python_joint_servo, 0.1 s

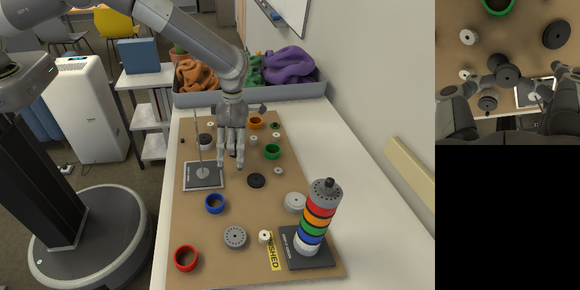R joints 9 67 -4 59 -14 64 73, 758 -147 70, -1 -3 -100, -22 -97 3, 44, tips 0 -36 158, 30 95 176, 0 32 160, -30 95 176. Torso joints 844. Base. Camera 674 -765 626, 4 75 -67, 99 -10 -5
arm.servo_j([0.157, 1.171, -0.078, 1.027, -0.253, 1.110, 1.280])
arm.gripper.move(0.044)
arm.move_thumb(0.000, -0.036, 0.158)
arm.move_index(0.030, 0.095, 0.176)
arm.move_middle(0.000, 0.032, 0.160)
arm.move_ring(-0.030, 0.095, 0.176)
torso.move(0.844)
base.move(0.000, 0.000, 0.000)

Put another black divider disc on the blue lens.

arm.servo_j([0.227, 1.176, -0.067, 1.017, -0.266, 1.114, 1.264])
arm.gripper.move(0.029)
arm.move_thumb(0.000, -0.029, 0.156)
arm.move_index(0.030, 0.096, 0.176)
arm.move_middle(0.000, 0.021, 0.155)
arm.move_ring(-0.030, 0.096, 0.176)
